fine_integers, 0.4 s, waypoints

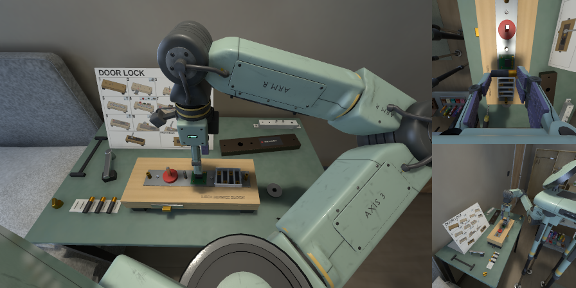R 454 165 194, 0 1 -100, 94 35 0, 49. Base. Head 22 48. Camera 229 29 535, 62 25 -74, 37 -93 0
45354,16537,19374,-17886,-25762,-70,4874,0,0,0,3834,8389

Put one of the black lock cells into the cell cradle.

47993,11587,15910,-17922,-25793,12,3968,-15,-8,1,3804,8379
